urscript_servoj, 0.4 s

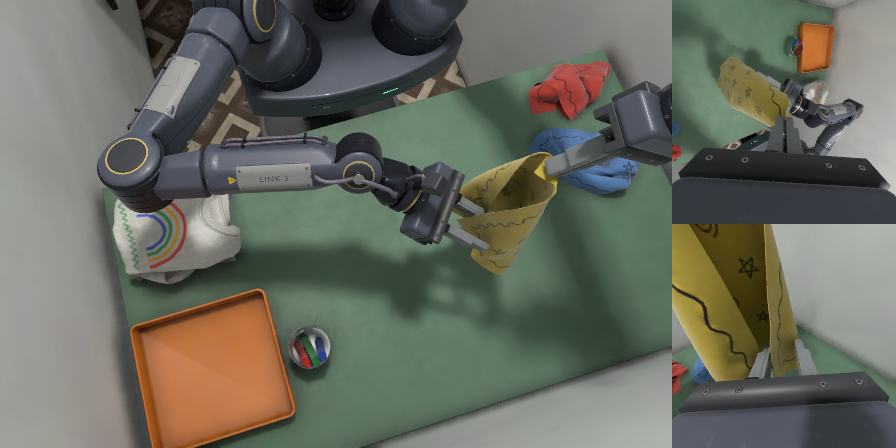R joints 31 70 80 109 -121 35 46, 548 65 257, 59 72 -37, 77 -64 0, 30. L joints -14 35 -7 40 20 108 5, 527 109 450, -10 -56 -82, -13 -81 57, 2. Torso joints 495. Base. Camera 653 -196 984, -24 7 -97, 29 96 0
servoj([0.5441, 1.2194, 1.3989, 1.9082, -2.1077, 0.6086, 0.7954]) # right
rq_move(184) # right
servoj([-0.2442, 0.6114, -0.1272, 0.7026, 0.3535, 1.8779, 0.0891]) # left
rq_move(250) # left
set_torso([0.495])
set_base([0.000, 0.000, 0.0000])

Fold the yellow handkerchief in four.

servoj([0.5932, 1.3490, 1.3872, 1.9534, -2.3242, 0.6006, 0.8618]) # right
rq_move(248) # left
